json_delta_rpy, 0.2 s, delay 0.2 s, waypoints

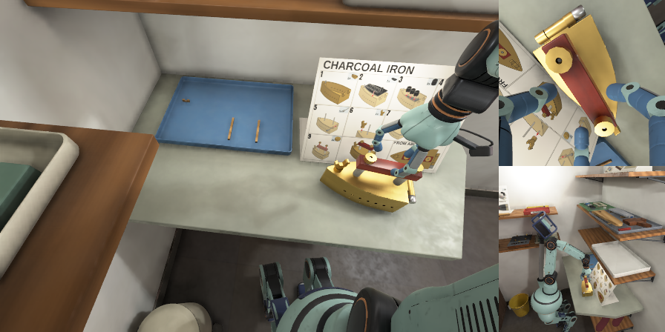R 289 -172 171, 1 0 -100, -16 99 0, 62, tips 0 -39 146, 33 19 146, -34 19 146. Base. Head -7 59. Camera 48 202 597, 51 -6 -86, -11 -99 0

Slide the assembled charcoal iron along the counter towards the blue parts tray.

{"arm": {"position": {"x": 0.0, "y": 0.0, "z": -25.0}, "rotation": {"roll": -0.2, "pitch": 0.1, "yaw": 0.1}, "thumb": {"thumb_x": 0.0, "thumb_y": -0.1, "thumb_z": 0.0}, "index": {"index_x": 0.0, "index_y": -0.6, "index_z": 0.0}, "middle": {"middle_x": 0.3, "middle_y": -0.7, "middle_z": 0.0}}, "base": {"forward": 0.1, "left": 0.3, "turn_left": 0.0}}
